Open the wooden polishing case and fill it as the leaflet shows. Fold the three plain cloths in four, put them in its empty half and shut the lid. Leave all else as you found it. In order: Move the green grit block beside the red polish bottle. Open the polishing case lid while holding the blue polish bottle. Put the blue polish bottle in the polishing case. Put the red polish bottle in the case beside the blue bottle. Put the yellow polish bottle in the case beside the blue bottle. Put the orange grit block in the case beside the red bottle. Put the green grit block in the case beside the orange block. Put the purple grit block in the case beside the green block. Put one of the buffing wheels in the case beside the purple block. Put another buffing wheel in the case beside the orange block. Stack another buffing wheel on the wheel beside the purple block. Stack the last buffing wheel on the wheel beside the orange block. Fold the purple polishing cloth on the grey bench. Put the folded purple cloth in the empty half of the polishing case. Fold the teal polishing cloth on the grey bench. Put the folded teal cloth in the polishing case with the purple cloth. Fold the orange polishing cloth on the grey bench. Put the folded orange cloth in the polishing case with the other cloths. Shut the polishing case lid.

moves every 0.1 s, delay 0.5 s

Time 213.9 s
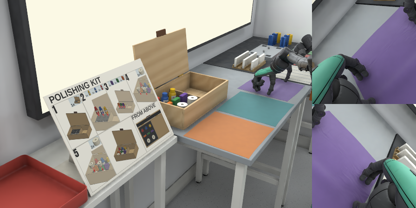C524 R655654665500600500410500544044t515518624i524577626m506577625r490540566l479539560e758612683 L625654627500600500562500421045t515483624i524423625m506423625r490460566l479461560e636590523

R500502500t500502500i500498500m500498500 Lt500498500i500503500m500502500
Rt500505500i500495500m500495500 Lt500496500i500505500m500505500
hold
Ri500495500m500496500 Lt500496500i500505500m500505500
Rt500504500i500495500m500496500 Lt500496500i500505500m500505500
Rt500504500i500495500m500496500 Li500505500m500505500
Rt500504500i500495500m500496500 Lt501496500i500505500m500505500
Rt500504500i500495500m500496500 L500502500500500500500t501496500i500505500m500505500
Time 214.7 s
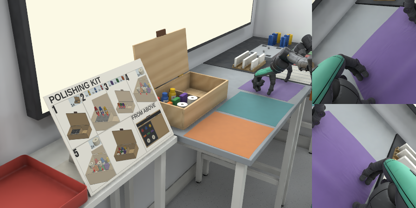C524 R656654664500600500410500544039t515519624i524573625m506573625r490540566l478539560e758612683 L625654627500600500562500421039t515481624i524427625m506427625r490460566l479461560e636590523

Rt500504500i500495500m500496500 Lt501496500i500505500m500505500
Rt500504500i500495500m500496500 Lt500496500i500505500m500505500
Rt500505500i500495500m500496500 Lt500496500i500505500m500505500
Rt500505500i500495500m500496500 Lt500495500i500505500m500505500
Rt500505500i500495500m500496500 Lt500495500i500505500m500505500
